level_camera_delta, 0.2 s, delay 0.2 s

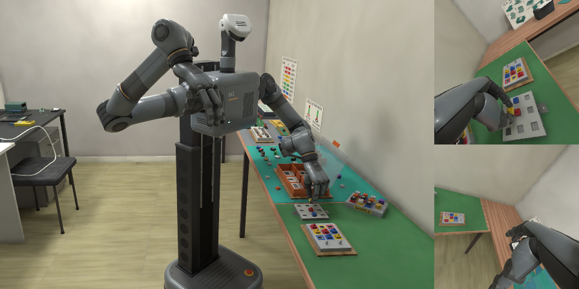R -34 209 807, 0 100 0, 74 0 -67, 96, tips 17 -13 122, 29 106 123, 6 107 125, -18 107 121. L 370 584 1060, 0 100 -3, -39 3 92, 2, tips 16 -33 124, 25 -59 125, 6 -44 69, -13 -40 61. Base. Camera 644, 1 34 94, 100 -2 0

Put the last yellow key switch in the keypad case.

R500501499500500500500 L504494411499499500498t502492498i500505498m500500500r500500501 B500500500
